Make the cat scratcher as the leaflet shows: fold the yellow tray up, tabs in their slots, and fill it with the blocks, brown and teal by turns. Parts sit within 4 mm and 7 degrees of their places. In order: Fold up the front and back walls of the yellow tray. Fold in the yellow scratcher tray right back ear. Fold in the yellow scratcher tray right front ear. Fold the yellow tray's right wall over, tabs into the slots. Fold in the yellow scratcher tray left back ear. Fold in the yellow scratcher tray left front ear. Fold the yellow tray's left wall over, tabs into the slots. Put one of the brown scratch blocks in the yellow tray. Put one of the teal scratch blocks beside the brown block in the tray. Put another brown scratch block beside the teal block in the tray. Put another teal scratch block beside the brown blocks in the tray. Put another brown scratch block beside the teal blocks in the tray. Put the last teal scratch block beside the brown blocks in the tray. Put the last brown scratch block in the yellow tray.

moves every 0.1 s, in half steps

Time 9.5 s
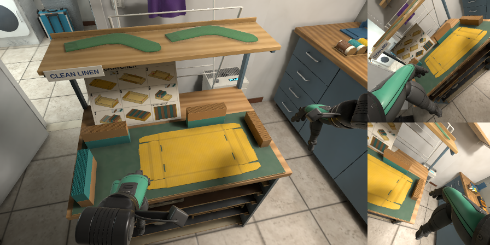C548 R595628355500600499497501600096t515488623i521606624m504606625r487607622l472604602e672610304 L476629299500600500503500400096t515512623i521394624m504394625r487393622l472396602e473643219

hold
R501492497 L501494497
R500478496e499482494 L500480496e496498515
R500460496502500499500e499464487 L500462496502500499500e496486520
R500444496e497448484 L500446496503500501500e496468520
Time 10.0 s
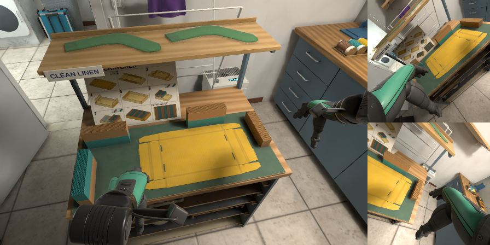C548 R595622354501600500497500600096t515488623i521606624m504606625r487607622l472604602e672606303 L476624298500600501503501400096t515512623i521394624m504394625r487393622l472396602e472642222

R500442496e494446483 L499442494e497456517
R501444497e494446483 L501444497e497452512
R501458502e498456486 L501456502e499458503
R499464503e499460489 L499464503e500462500
R499460503e499456487 L499460503e500460500
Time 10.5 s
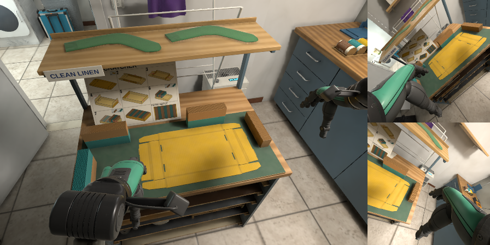C548 R595611354501600500497500600096t515488623i521606624m504606625r487607622l472604602e670593299 L476613298500600501503501400096t515512623i521394624m504394625r487393622l472396602e472632224

R501456502e499452487 L500454500e500454500
R501456502e497452488 L500452500e501452502
R501460502e497454488 L500458500e501458502
R500472504498500501500e500460491 L499472503e501470502
Re502478495 L500490504497498499500e503488505
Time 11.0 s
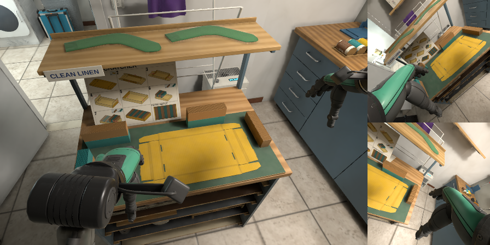C548 R595600354500600499497501600096t515488623i521606624m504606625r487607622l472604602e669581296 L476602298500600501503501400096t515512623i521394624m504394625r487393622l472396602e472621225

R499500503 Le501496506
hold
hold
hold
hold
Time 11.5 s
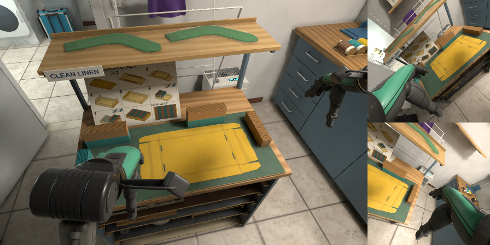C548 R595601355500600499497501600096t515488623i521606624m504606625r487607622l472604602e669581296 L476602299500600500504500400096t515512623i521394624m504394625r487393622l472396602e472621226

B501502501
B505509504
B512520509
B520532515
B527543520
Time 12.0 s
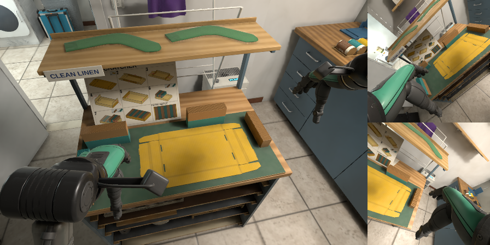C548 R587600357500600499495500600096t515488623i521606624m504606625r487607622l472604602e661581301 L469601299499600500506501400096t515512623i521394624m504394625r487393622l472396602e465621226

B531551523
B534555524
B534556525
B533554525
B529549523
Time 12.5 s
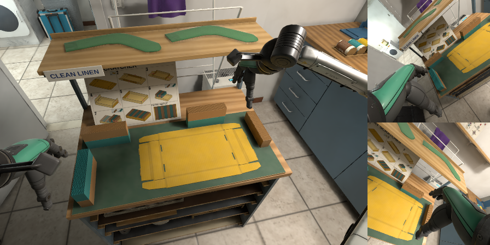C548 R541601373501600499485501599096t515488623i521606624m504606625r487607622l472604602e625581321 L429602303500600500515500401096t515512623i521394624m504394625r487393622l472396602e437621230

B525541519
B519531514
B512520509
hold
R514496496
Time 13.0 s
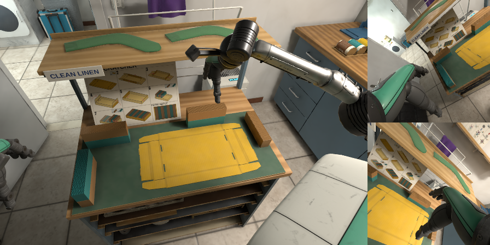C548 R522601377501600499482501598096t515488623i521606624m504606625r487607622l472604602e606581330 L413603304501600500519500402096t515512623i521394624m504394625r487393622l472396602e422621230

hold
hold
hold
hold
hold
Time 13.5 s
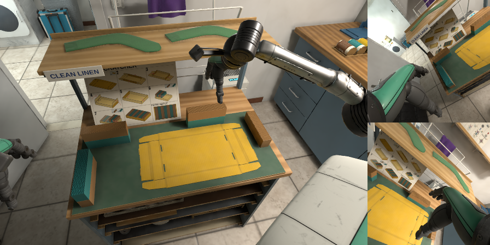C548 R524601377501600499482501598096t515488623i521606624m504606625r487607622l472604602e607581330 L414602303500600500519500402096t515512623i521394624m504394625r487393622l472396602e422621230

hold
L504496498
hold
L500500500
L498502501
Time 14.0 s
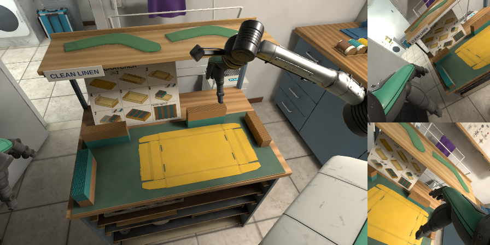C548 R524601377501600499482501598096t515488623i521606624m504606625r487607622l472604602e607581330 L415602303500600500519500402096t515512623i521394624m504394625r487393622l472396602e422620230

L499504503
L499508507501498497500
L500512513500498496500
L496518520499498494500e500510509
L494524525500498491500e500514513
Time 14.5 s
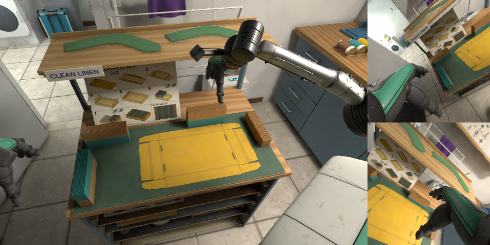C548 R524601377501600499482501598096t515488623i521606624m504606625r487607622l472604602e606581330 L414605306503600500520499402096t515512623i521394624m504394625r487393622l472396602e422621231

L495532531499496489500e500518515
L497538537499496489500e501516513
L500542542499496489500e501516513
L504546547501498488500e502522519
L507550554500498487500e502524523
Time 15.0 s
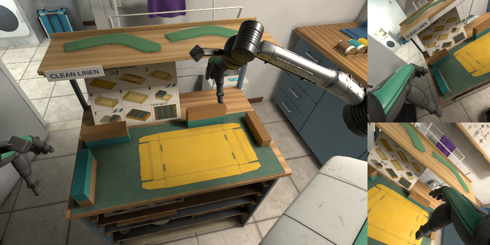C548 R524601377501600499482501598096t515488623i521606624m504606625r487607622l472604602e606581330 L415616317514599500522497403096t515512623i521394624m504394625r487393622l472396602e422626235

L511554561499498487500e503524530
L517560565497498488500e504524531
L524560571499498489500e505524535
L532562573499500489500e506522537
L539562575498502490500e506520541
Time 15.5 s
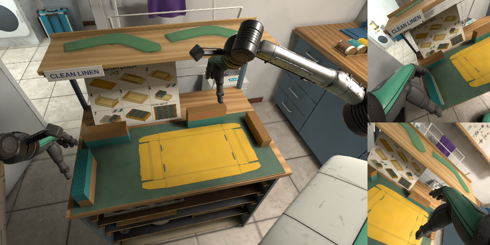C548 R524601377501600499482501598096t515488623i521606624m504606625r487607622l472604602e606580330 L420629332523597498522492403096t515512623i521394624m504394625r487393622l472396602e423631243

L544562577497502493500e507518548
L551562578497502495500e507514548
L558560579498504496500e508510547
L563558574497506499500e509506549
L564554572498506501500e509500549
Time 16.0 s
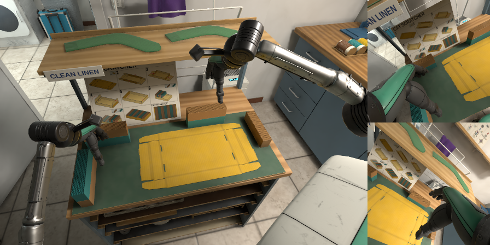C548 R524601377501600499482501598096t515488623i521606624m504606625r487607622l472604602e606581330 L436646353527596492518487402096t515512623i521394624m504394625r487393622l472396602e425634255

L564552567497506503500e509494549
L566548562498506505500e510492546
L563544555499506507500e509490544
L558542550500506509500e510488540
L553540544499506512500e510484540
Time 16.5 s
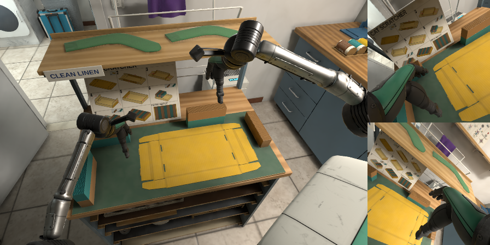C548 R524601377501600499482501598096t515488623i521606624m504606625r487607622l472604602e606581330 L450657366521597489513486402096t515512623i521394624m504394625r487393622l472396602e428632267

L549536539499506512500e510482535
L542534533499506512500e510480535
L533528529501506513500e508482527
L529524524501506513500e507480525
L522522519501504511500e507484521
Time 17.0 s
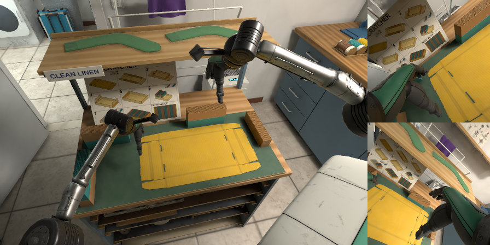C548 R524601377501600499482501598096t515488623i521606624m504606625r487607622l472604602e606581330 L461666375509599487509486401096t515512623i521394624m504394625r487393622l472396602e431627276

L516518517501504511500e506486517
L513514514502504508500e504486514
L510512511502502508500e503488512
L505506506e503492507
L503504503502500504500e502496504
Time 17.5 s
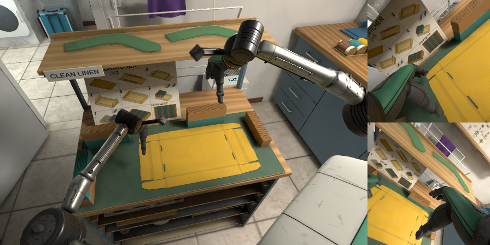C548 R524601377501600499482501598096t515488623i521606624m504606625r487607622l472604602e606581330 L463669378502599488508487401096t515512623i521394624m504394625r487393622l472396602e432624280

L503500501501502502500
hold
L500500500
hold
hold
L489520529493490499500t500497501i500503501m500503500r500503500l500502501
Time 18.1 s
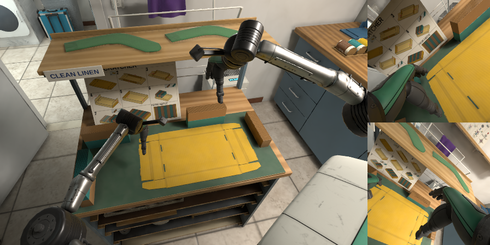C548 R524601377501600499482501598096t515488623i521606624m504606625r487607622l472604602e606581330 L463670378502599488507488401096t515512623i521394624m504394625r487393622l472396602e432624280

L480542558484482499500t500492501i500508501m500509500r500509500l500506503
L482558561483482497500t500488501i500511501m500512500r500512500l500508504
L488554545488488499500t500488500i500512500m500512500r500512500
L493534523t500489500i500511500m500512500r500512500l501505502
Lt500488500i500511500m500512500r500512500l501507503
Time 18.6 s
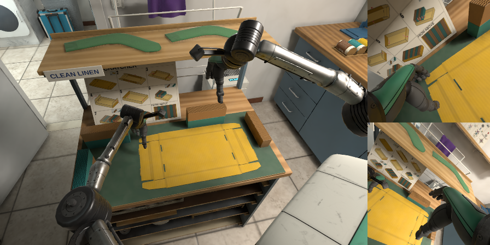C548 R524601377501600499482501598096t515488623i521606624m504606625r487607622l472604602e606581330 L459681389504597478518477404068t515495624i521412626m504412625r488411622l472405607e443627293

L497500499t500487500i500511500m500512500r500512500l500512503
Lt500488500i500511500m500512500r500512500l500515502
L500500500t500490500i500511500m500511500r500510500l500512500
Lt500497500i500503500m500501500r500505500l500507499
R500500500 Lt500502500i500502500m500501500r500501500l500499500
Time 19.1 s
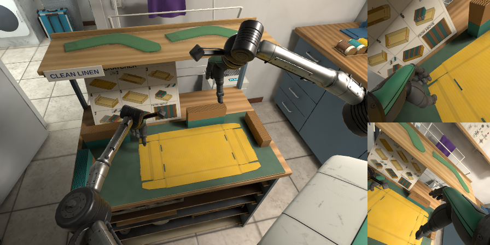C548 R524601377501600499482501598096t515488623i521606624m504606625r487607622l472604602e606581330 L459681389504597478518478404040t515481624i521426626m504425625r488426622l472423609e443627292

R497502497497500503500 Lt500498500i500502500m500502500r500501500l500503500
R488506492494500511500 Lt500491498i500506499m500504499l500503500
R477510489490502520500e509502500 Lt500499500i500502500m500501500l500501500
R467512482482502528500e512506501 Lt500497500i500502500m500501500r500501500l500501500
R457512474474504539500e512508503 Lt500502500i500498500
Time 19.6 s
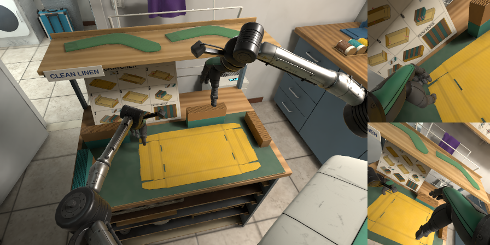C548 R518603374485598490482507598096t515488623i521606624m504606625r487607622l472604602e608581330 L459681389504598478518478404034t515478624i521430625m504428625r488427622l472425609e443627292

R448512464465508547500e516518506 Lt500500501i500499500
R443504458457512555500e520514504 Lt500501500
R440494455447516562500e524518504
R438480452434522568500e527524505
R441464454423526571500e527526505
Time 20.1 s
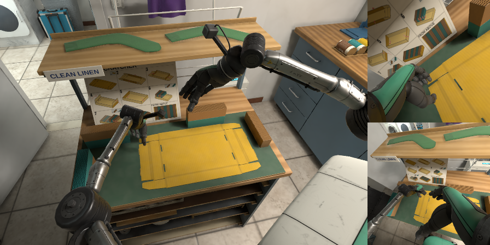C548 R501600362436565458484542589096t515488623i521606624m504606625r487607622l472604602e612586331 L459681389504598478518478404035t515478624i521428625m504428625r488428622l472426609e443627292

R448446460411532574500e530526504
R460430476398536576500e534526502
R476416496385540575500e536528501
R495412522373542574500e534534502
R515416552362544573500e536534501
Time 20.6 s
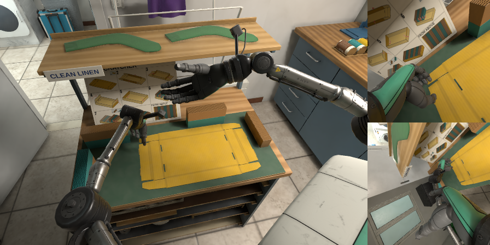C548 R493578361409470472462587531096t515488623i521606624m504606625r487607622l472604602e620592332 L459681389504598478518478404035t515478624i521428625m504428625r488428622l472426609e443627292

R536432583354544570500e539534498
R554458607348542571500e538534496
R571490626343542570500
R586524634343542570500
R597566629345542570500
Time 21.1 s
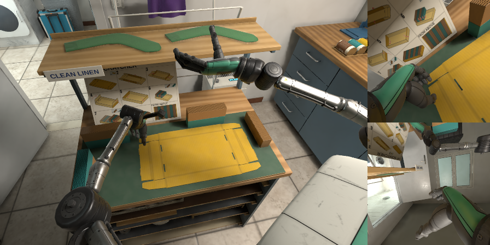C548 R508572390443447563418544463096t515488623i521606624m504606625r487607622l472604602e629600331 L459681389504598478518478404035t515478624i521428625m504428625r488428622l472426609e443627292

R604600615347544569500
R605630593352548566500
R604652567359552563500e534528487
R599664538368554559500e531524486
R593664510378556554500e530520484
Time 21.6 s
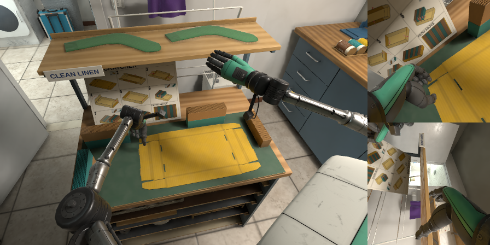C548 R538613412491549587412455516096t515488623i521606624m504606625r487607622l472604602e638608327 L459681389504598478518478404035t515478624i521428625m504428625r488428622l472426609e443627292

R587660488387560546500e525520486
R581656476398560536500e517528490
R577650475412558523500e510538493
R568632475424552513500e503540497
R559618470435544508500e499540498
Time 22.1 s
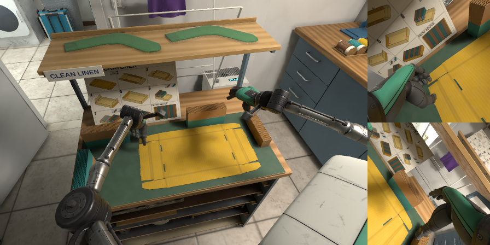C548 R558652404502596527449478583096t515488623i521606624m504606625r487607622l472604602e642616325 L459681389504598478518478404035t515478624i521428625m504428625r488428622l472426609e443627292

R548598467444536504500e500540496
R540578468454530501500
R530560471465524501500
R522540477476516500500
R511522486485508500500
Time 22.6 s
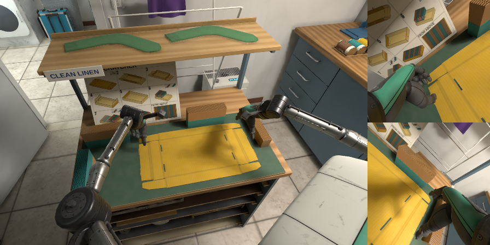C548 R567669395502600493469507595096t515488623i521606624m504606625r487607622l472604602e642622324 L459681389504598478518478404035t515478624i521428625m504428625r488428622l472426609e443627292

R504508494
hold
hold
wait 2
R499520531497510497500t500502501i500498501m500497500r500497500l500498501
R497542561491520495500t500508501i500492501m500492500r500492500l500494503
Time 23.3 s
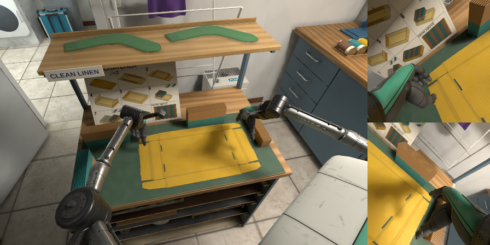C548 R567671396502600491472509596096t515488623i521605624m504606625r487606622l472604603e641623325 L459681389504598478518478404035t515478624i521428625m504428625r488428622l472426609e443627292

R494556562489520496500t500511501i500489501m500488500r500488500l500492504
R495552546495514498500t500512500i500487500m500488500r500488500
R499534522t500512500i500489500m500488500r500488500l501495502
R501512506500502500500t500504500i500499500m500499500r500494500l501494503
Rt500516500i500492500m500495500r500494500l500491503
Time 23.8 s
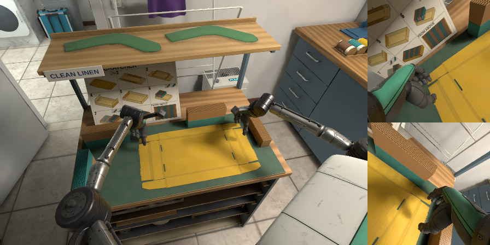C548 R566681406503599486482515597069t515505624i521589626m504589625r488588622l473594607e631626329 L459681389504598478518478404035t515478624i521428625m504428625r488428622l472426609e443627292

Rt500504500i500496500m500496500r500497500l500493502
hold
Rt500504500i500497500r500499500
R502512499t500498500i500500499m500498500 L500512500
R500536500t500498500i500501500m500499500 L499536503
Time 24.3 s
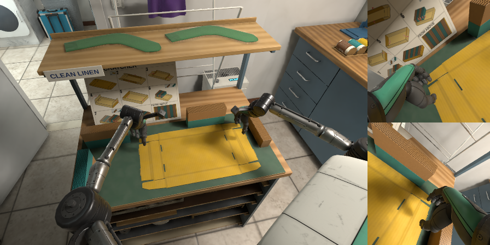C548 R566681406503599486482515597056t515513624i521583625m504585625r488585622l472587609e631627329 L459681389504598478518478404035t515478624i521428625m504428625r488428622l472426609e443627292

R500548500 L497548503
R499542503 L496542502
R501524488i500499500 L499524489
R505510463502502499500 L505512467
R508510441 L507512448496502502500e466498465
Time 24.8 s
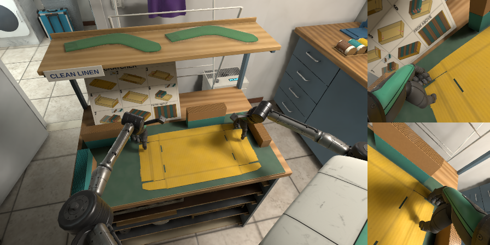C548 R566689405502599486482514597061t515510624i521586625m504584625r488585622l472587609e632630328 L459688389504598479518479404034t515478624i521429625m504429625r488428622l472426609e442630291

R509510434497502499500 L506512442
R507508435 L506512442496502500500
R507508435495502498500i500495500 L507512444496504500500
R507510435 L507512444
R509510434497502499500i501494500 L506512442
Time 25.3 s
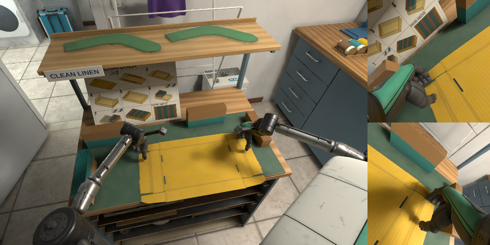C548 R568689388502599488484513598061t515509624i520587625m504584625r488585622l472587609e642630322 L461688375504598480516479403035t515478624i521428625m504429625r488428622l472426609e434629280

R509510434496502500500e532494479 L506512442496502500500i500500501
R508508432495502498500i501494501 L506510442496504500500
R506506446 L507510453
R504504470 L503506472i501501500
R501492488495500498500i500495500 L502494490
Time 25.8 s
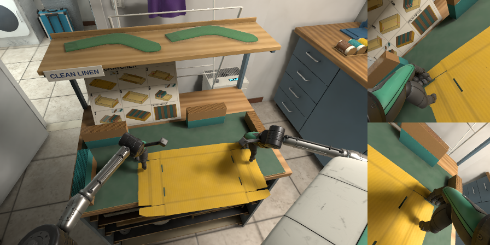C548 R570689376502599488486513598060t515509624i521584626m504584625r488585622l472587609e649629317 L462688363503598480514479403035t515478624i521427626m504429625r488428622l472426609e429628272

R500474500i500496500 L500476500
R500466504i500499500 L501466502
R500476500i500503500 Li499500500
Ri500504500
hold
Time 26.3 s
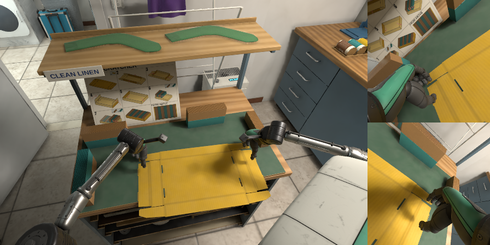C548 R570684375502599486486514598059t515509624i521583626m504584625r488585622l472587609e649628318 L462684363503597478514478404035t515478624i521428626m504429625r488428622l472426609e429627272

hold
R459496484508494503500 L557490522500506500500
R420490464515488509500 L613482540501512497500e539506570
R400490451520486510500 L643478551500516496500
R409492452520488510500e465516520 L629484546498514496500
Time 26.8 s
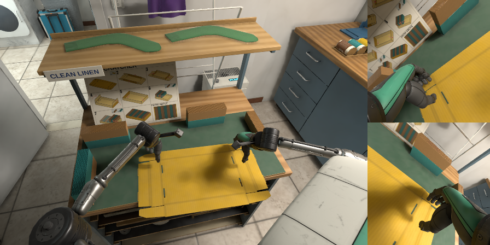C548 R557682370499600494480505598060t515509624i521584626m504584625r488585622l472587609e645630320 L480681370503597478507477403035t515478624i521428626m504429625r488428622l472426609e435628283

R416492446519488509500e466516518 L616488541497512495500
R423492443519488509500e469518514 L601492537497510493500
R432494439520490510500 L584494534497510493500
R443498438520490510500 L567498531495510494500
R454498438520492510500 L546496527494508492500
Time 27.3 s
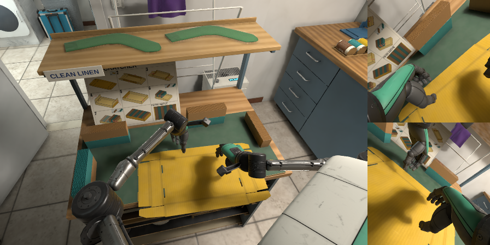C548 R540681358492599510472488595060t515509624i521584626m504584625r488585622l472587609e637635324 L503679378505596474497474403035t515478624i521428626m504429625r488428622l472426609e450629298

R461500434520492510500 L529500524491506491500
R467504423523494511500 L512506521484504494500
R474504415526494512500e480534494 L504512518474504497500
R483506420523496511500e480532494 L501516517464504499500
R488506431518496509500e481530491 L500522515459504501500
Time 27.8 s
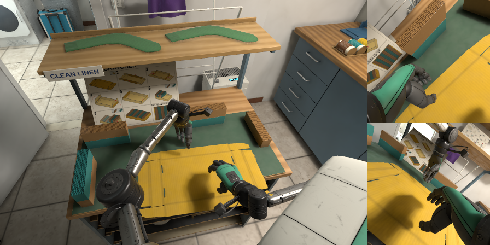C548 R530681338480593531468464588060t515509624i521584626m504584625r488585622l472587609e632644322 L508681383508589456491456410035t515478624i521428626m504429625r488428622l472426609e463628307

R491512447514498507500e482528491 L502522510465504501500
R495520465 L501520502
R498528481503500501500 L498518496
R498526492 L496518495501500502500
R499522498 L498514496
